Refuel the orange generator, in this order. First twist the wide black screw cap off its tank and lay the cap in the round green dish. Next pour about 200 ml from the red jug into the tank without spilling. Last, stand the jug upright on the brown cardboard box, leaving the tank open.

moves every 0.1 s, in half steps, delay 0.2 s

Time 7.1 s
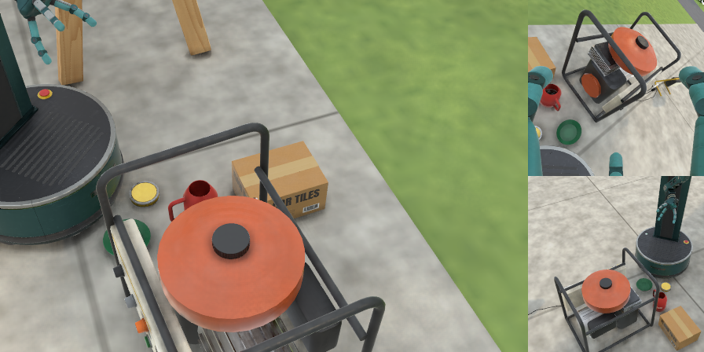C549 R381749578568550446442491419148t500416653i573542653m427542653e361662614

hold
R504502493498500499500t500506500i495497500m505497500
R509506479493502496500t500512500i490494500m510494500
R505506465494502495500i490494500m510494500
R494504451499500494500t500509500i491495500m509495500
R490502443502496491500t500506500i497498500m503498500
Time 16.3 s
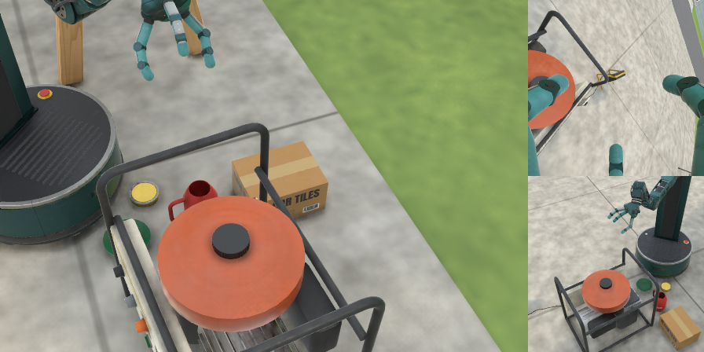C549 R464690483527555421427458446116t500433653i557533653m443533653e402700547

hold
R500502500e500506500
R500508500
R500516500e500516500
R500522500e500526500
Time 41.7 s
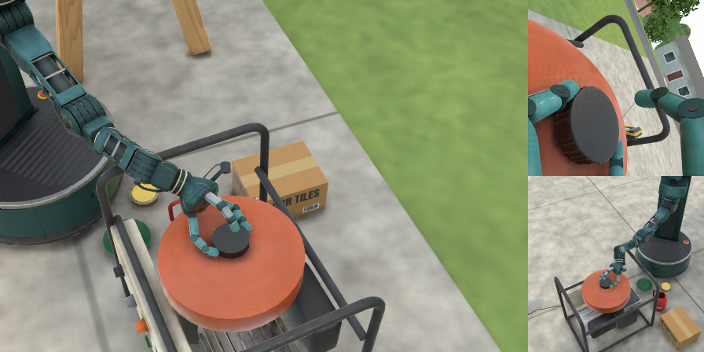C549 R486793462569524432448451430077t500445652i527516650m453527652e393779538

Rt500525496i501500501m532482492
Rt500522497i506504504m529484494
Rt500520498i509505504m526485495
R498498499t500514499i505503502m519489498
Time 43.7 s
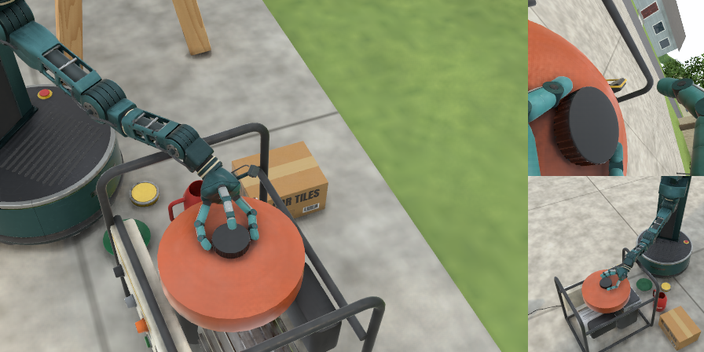C549 R485793462520524405418452471105t500438652i552530653m447530653e407772551

hold
hold
hold
hold
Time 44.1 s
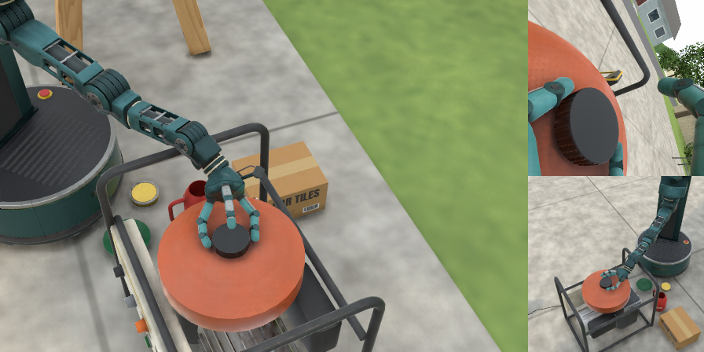C549 R485793462516524404417452474105t500439653i552530653m448530653e408770551

R500502500
hold
hold
R500500500
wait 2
Rt500505500i495497500m505497500
Rt500511500i490495500m509495500
Rt500511500i490494500m510494500
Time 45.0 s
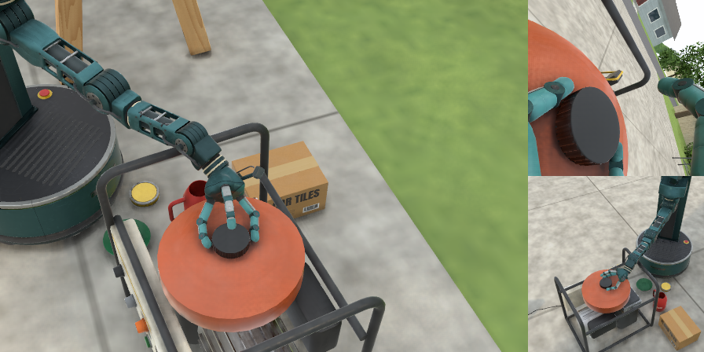C549 R485794462516524404417452474103t500440653i552530653m448530653e408770551

R500500500500498500500t500498500i499500500m501499500
Rt500510499i487492498m518490498
R500498500500496500500t500525496i471483492m534480492
R498500499500488500500t500536492i460477484m545474484
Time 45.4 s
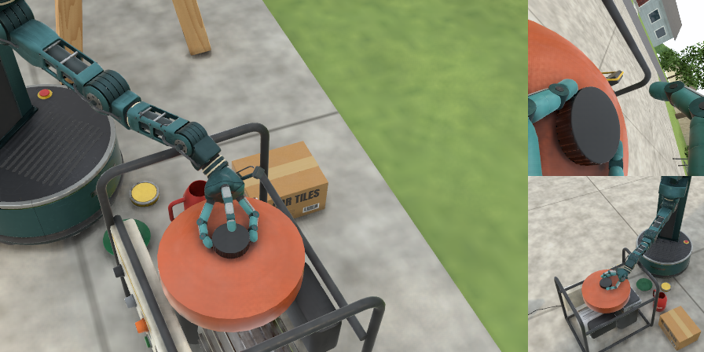C549 R485794462517524404417452473094t500443653i544526653m451529653e407770551

R497498500500478500500i470483487
R497498500500472500500t500540490i483490492m546473482
R497498500499468502500t500534493i502501504m540477487
R497498500497464500500t500528495i512507509m534480491
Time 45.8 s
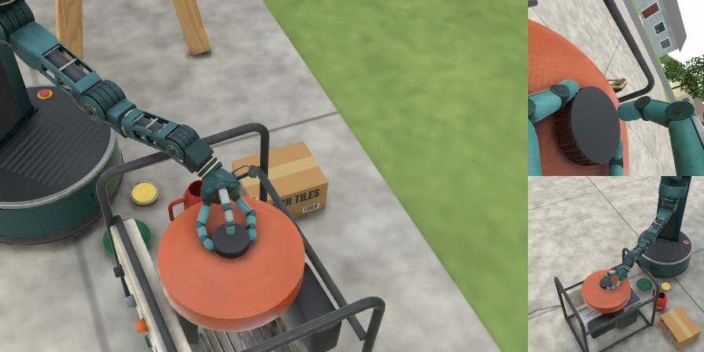C549 R485794462530525408421452461061t500445652i506503639m453527652e403780549

R496498499500462500500t500523497i518510510m527484495
R496498499500462500500t500518498i517510506m522487496
R496498499500462500500t500516499i513507504m520488498
R497498497500462500500i507504501m521488497
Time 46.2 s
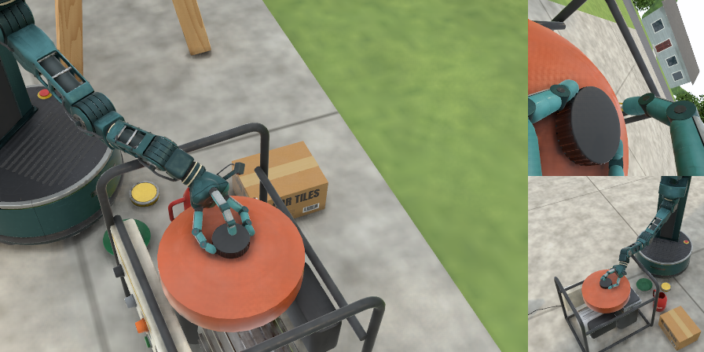C549 R486794462554524419434452442072t500445652i520512649m453527652e396783544

R497498497499464502500t500522498i497498499m526484495
R497498497499468502500t500528495i488493495m533480491
R497498497502474501500t500531494i485492493m537478489
R497498497502486501500t500530495i490494496m536479490
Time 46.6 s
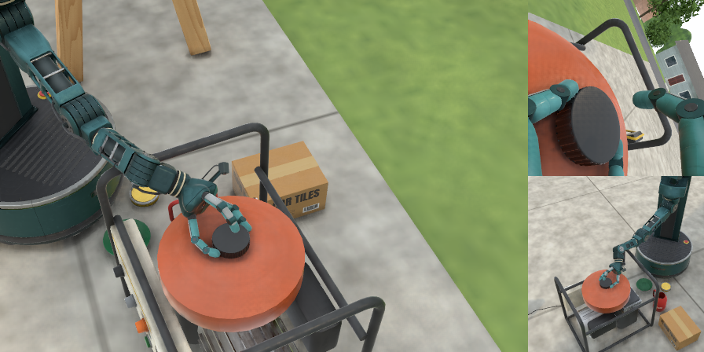C549 R486794462573523436452451427074t500445653i522513649m453527652e393776537

R497498500500494500500t500527495i499499500m533480491
Rt500525496i506503503m530482493
Rt500522497i508505504m528484494
Rt500516498i505503502m520488497
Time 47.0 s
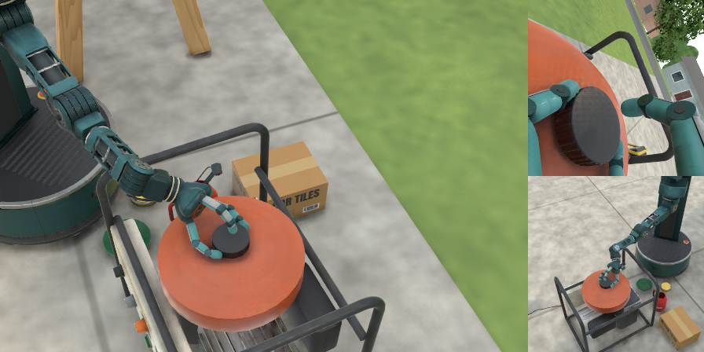C549 R486794462578523441457452424068t500445652i515509646m453527652e392769534

Rt500506500i498499499m507496500
R498498499502504501500t500499500i495497497m499500500
R500498500502514501500t500499500i496498498
R500500500499522502500t500499500i499499499m499501500
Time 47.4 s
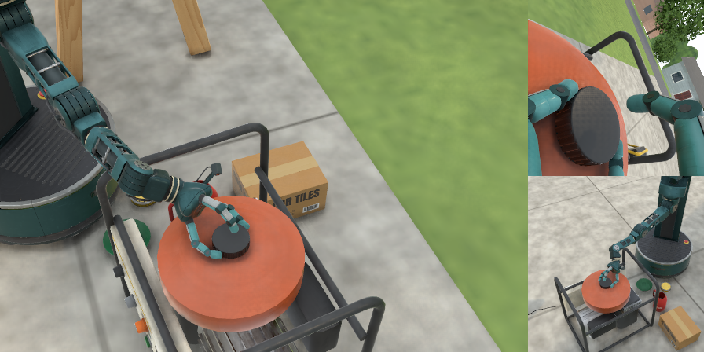C549 R486793462577524441456452424072t500443652i517510647m452528653e392769534

R500502503499528502500t500499500i501501500m498501500
R502500501500534500500t500496500i508504502m495503500
R503500503500538500500t500490500i521512505m490506500
R503500503500538500500t500492500i527515506m493504500
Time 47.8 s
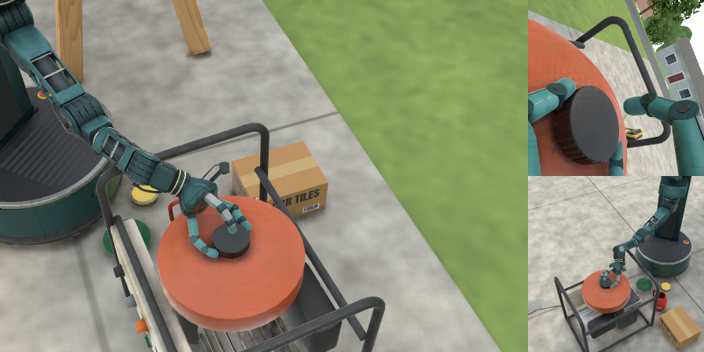C549 R486793462563524426442451434076t500440652i517510646m449529653e394781540

R503500503500538500500t500497500i528516505m497501500
R503500503500538500500t500503500i519511502m502499500
R503500503500538500500t500505500i511506501m504498500
R503500503498536499500t500505500i505503500m504498500
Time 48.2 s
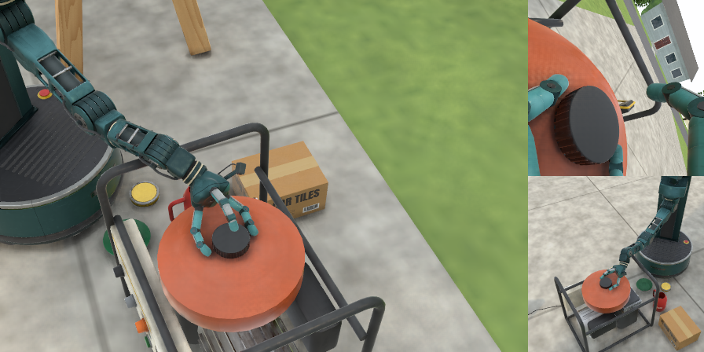C549 R485793462540524412426451453107t500434652i547527653m443533653e400782547

R503500503500532500500
R503500503500526500500
R502498501500514500500
hold
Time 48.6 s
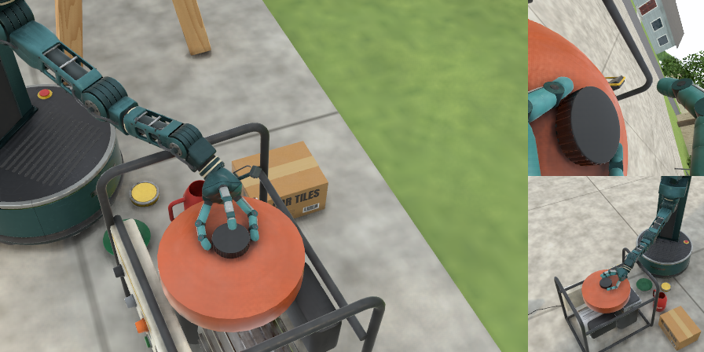C549 R485793462520524405418451471105t500439652i552530653m447531653e405775550

hold
hold
Rt500502500i498499500m502499500
Rt500508500i493496500m507496500
Rt500511500i490494500m510494500
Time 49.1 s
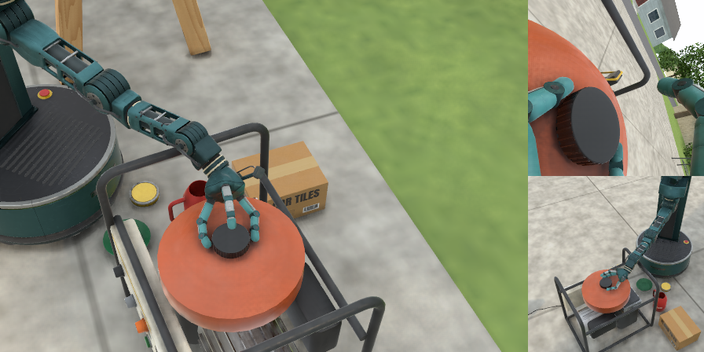C549 R485793462516524404417451474105t500439652i552530653m447531653e408770551

R500500500500498500500t500510500i490495500m510494500
Rt500496500i496498500m499501500
R500498500500496500500t500501500i494496499m507496500
R498500499500488500500t500516498i478487494m525486496
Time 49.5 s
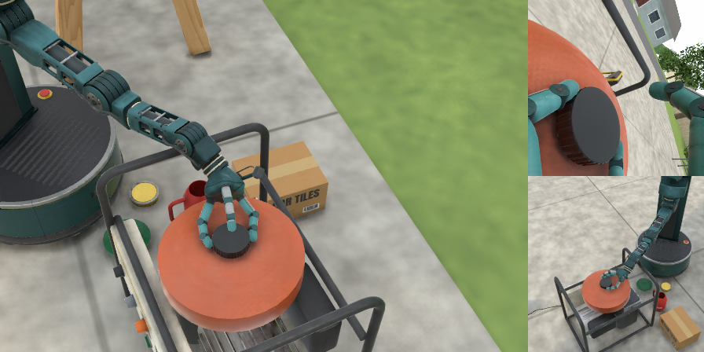C549 R485794462517524404417451473091t500445653i542524653m451528653e407771551

R498502499500478500500t500532494i463479485m541476487
R498500499498472499500t500535492i464479483m545474484
R497498497498468499500t500539490i475486487m547473481
R497498497500464500500t500534492i496498500m541476486
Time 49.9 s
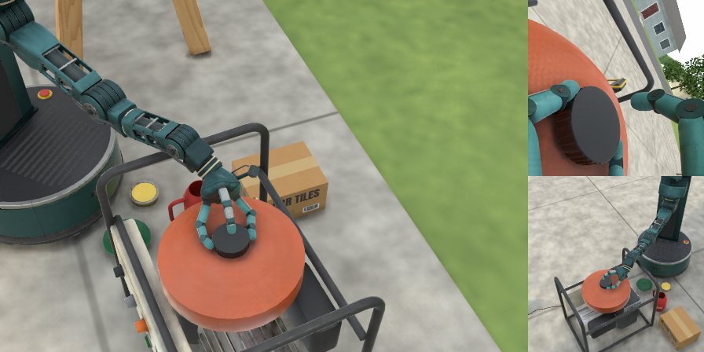C549 R485794462527524407420451464069t500446652i517510645m453527652e405777550

R497498497500462500500t500527495i511506509m534480491
R497498497500462500500t500520497i519511512m526485495
R497498497500462500500t500515498i519511509m520488497
R497496497500462500500t500512499i515509506m516490498
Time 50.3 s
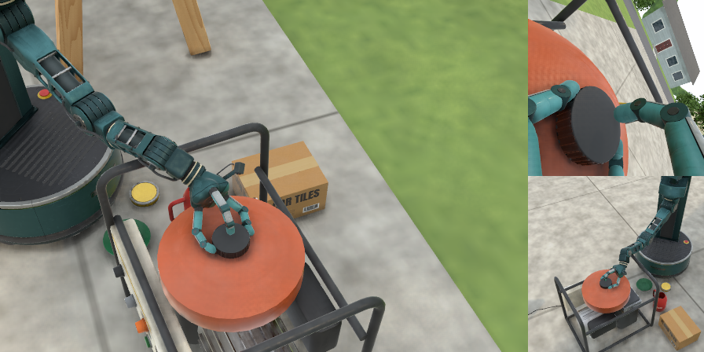C549 R486794462554524419435452442065t500446652i512507645m453527652e397783544

R497496497500464500500i510506503m515491499
R497494497500468500500t500515499i502501500m519489497
R498494499500474500500t500520498i493496497m525485495
R498494499500486500500t500524497i488493495m529483493
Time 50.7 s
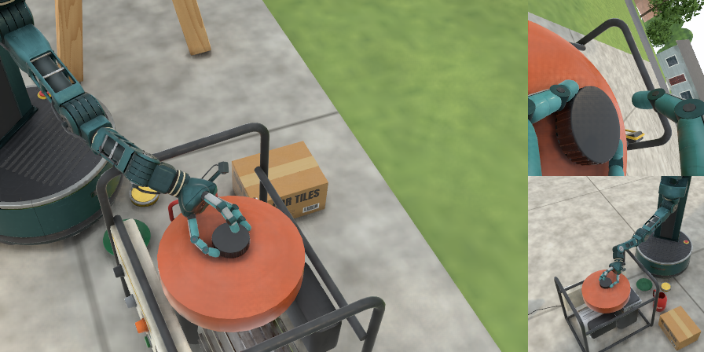C549 R486793462573524436452452427077t500445652i526515650m453527652e393775536

Rm530482493
Rt500523497i495497498m529483494
Rt500520498i502501501m527484495
R499498502t500517498i506504503m523487496
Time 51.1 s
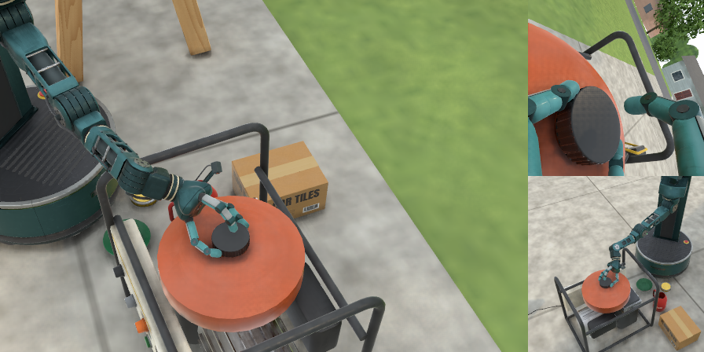C549 R486792462577524441457452424068t500446652i515509646m453527652e392769534

R499484502t500516499i508504504m521487497
R497468503500498500500t500515498m520488497
R494442513501496498500t500516499i503502501
R491426526503496497500t500517498i499499499m522487496
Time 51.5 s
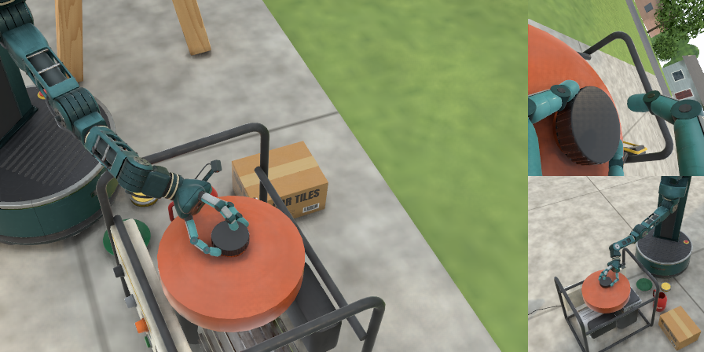C549 R485789462577524441457452424073t500445652i522513649m453527652e392770534

R489424551505494494500t500518498i497498498m524486496
R488428571508492494500t500519498
R485434587508492494500
R485436599508492491500
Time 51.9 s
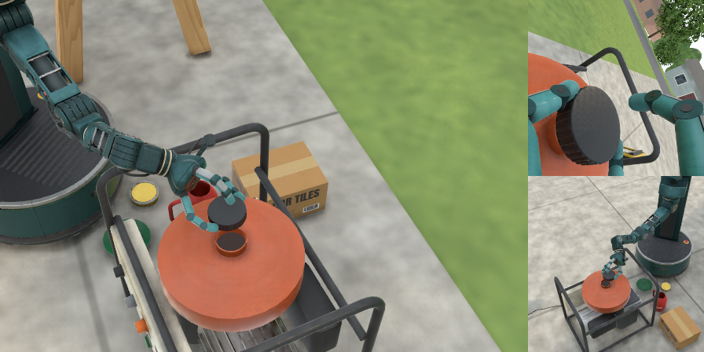C549 R483773473581524446459456420072t500445652i521512648m453527652e391779536

R485444609509490492500
R484454614508490494500
R482464620507490495500
R479474620508490496500
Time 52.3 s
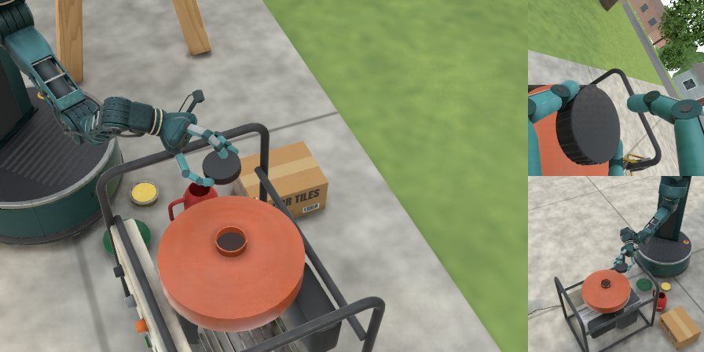C549 R479760496585522452462463415072t500446652i520512648m453527652e392788542

R476486620509490495500
R476500620510488498500
R472516619510488500500
R468528617512490502500
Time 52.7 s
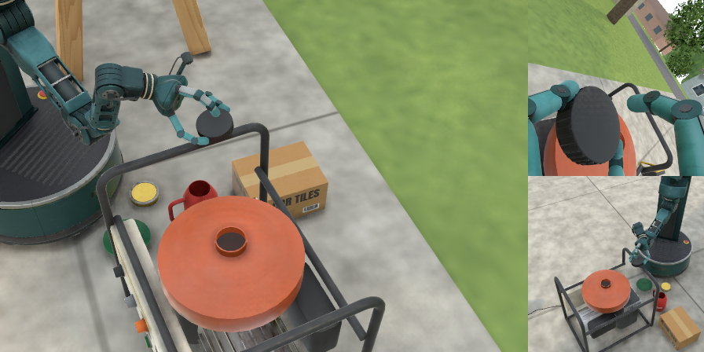C549 R474757522589523460467469411072t500446652i520512648m453527652e394797550

R466548607513490506500
R466566594514490509500
R466584578513492513500
R465600562511496515500
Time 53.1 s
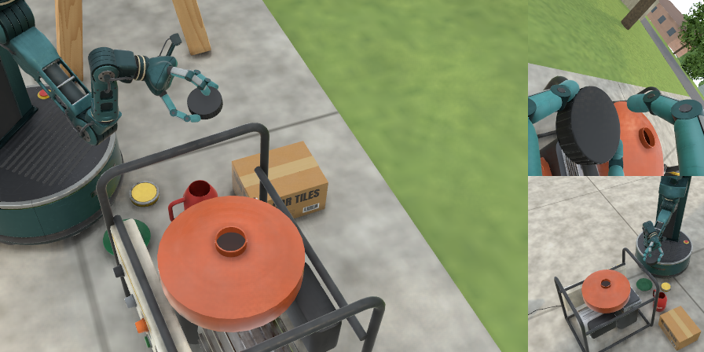C549 R466767545590529468474477406072t500446652i520512648m453527652e392808561

R466610542509498518500
R467614522508500519500
R467616509506502521500
R464616499505502522500
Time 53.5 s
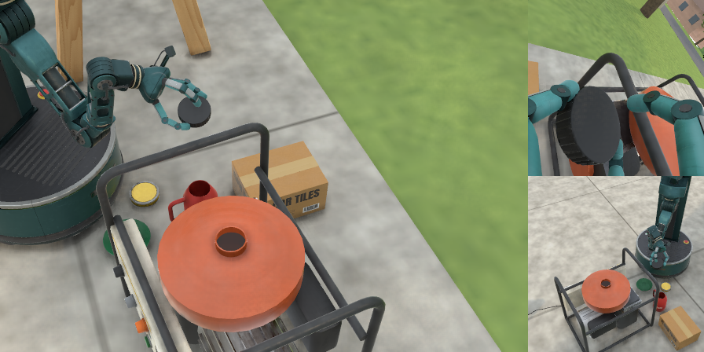C549 R458791555586542471478480404072t500446652i520512648m453527652e381822571

R464616493504502524500
R463616488504504524500
R460614485502504523500
R457614486501502524500
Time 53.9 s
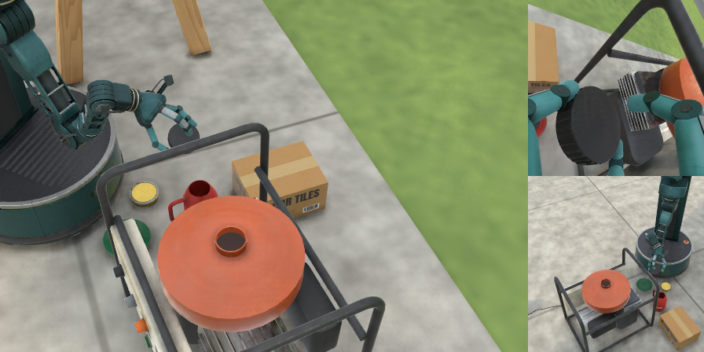C549 R450817554577557471479479404072t500446652i520512648m453527652e368831579

R455612486501500524500
R455612486502500523500
R452612486502500523500
R451610490501498524500
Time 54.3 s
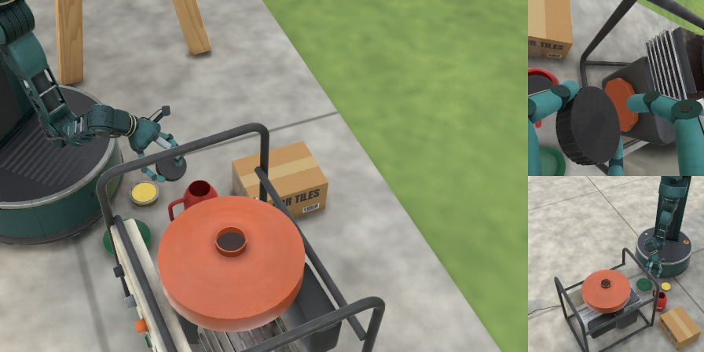C549 R440842551566569471483477404072t500446652i520512648m453527652e357835585

R450610492501498524500
R447608495504496524500
R446608497505494525500
R446608497505492525500
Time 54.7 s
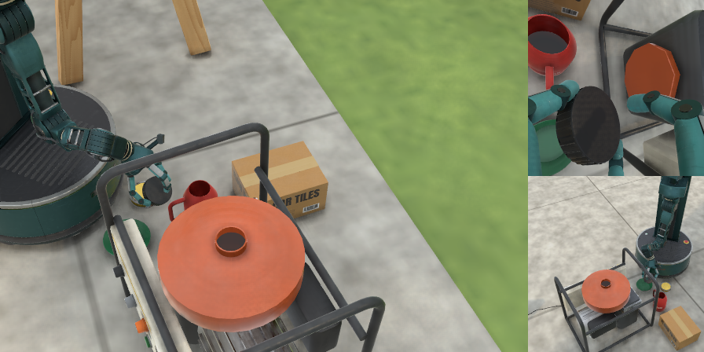C549 R428867549553580474489476404072t500446652i520512648m453527652e350837590

R446608499505488528500
R448606501507486529500
R453596497508486528500
R460586495510484526500
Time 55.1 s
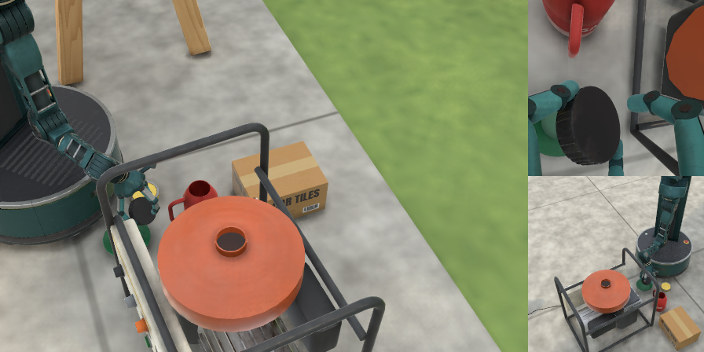C549 R416891549538591482502479402072t500446652i520512648m453527652e349837590

R473562496508486522500
R483538496507490516500
R491518498505494509500
R497506497
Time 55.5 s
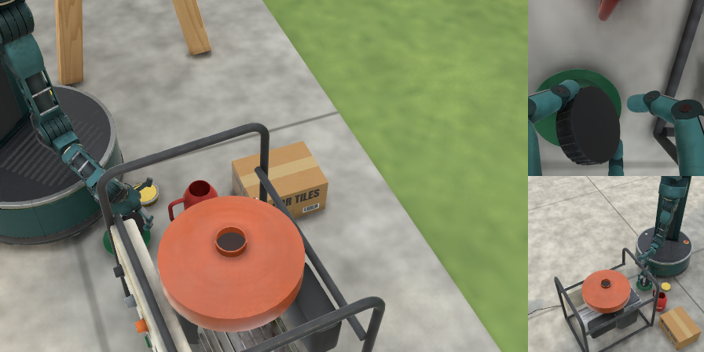C549 R409906548525596491515487402072t500446652i520512648m453527652e354836584

R500502500499500502500
hold
hold
R501510498
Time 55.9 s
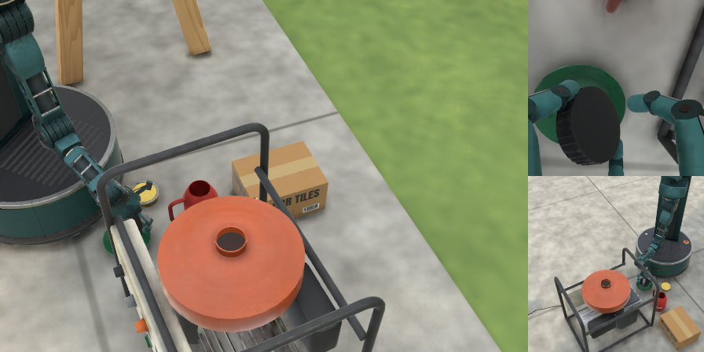C549 R409907548523597491516487402072t500446652i520512648m453527652e355835583

R505524497
R508532494
R507534495
R504530498
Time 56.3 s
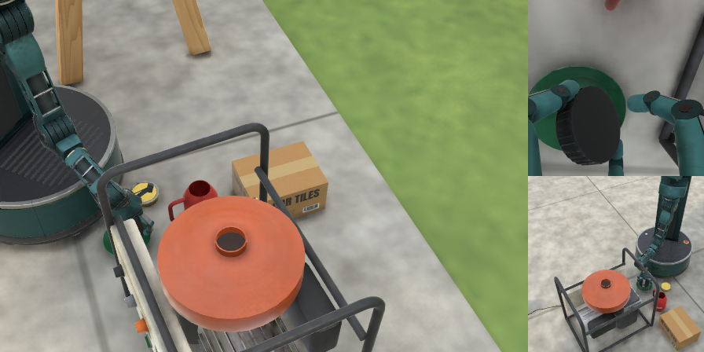C549 R410911547523597491516488402072t500446652i520512648m453527652e355835582

R503524500
R499520502
R496520502
R493518502
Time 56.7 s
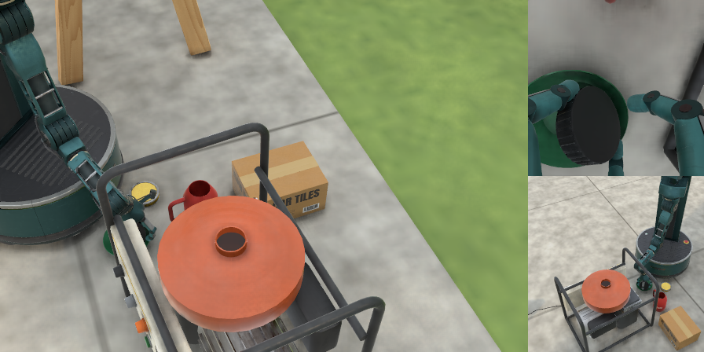C549 R410917547523597491516488402072t500446652i520512648m453527652e358834579

R487514503
R483518504
R482520506
R485524506t500518498i501500500m522486496
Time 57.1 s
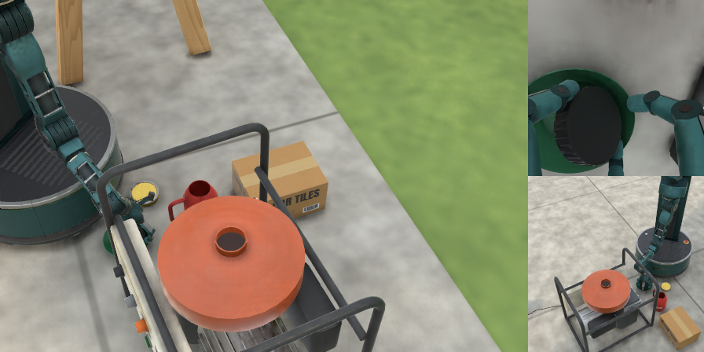C549 R408920548523597492516488402071t500445652i520512648m453527652e358834579

R486524507
R488520505t500516498i502501501m520488497
R489520504t500512499i505503502m516490498
R493514502t500509500i507504503m512492499
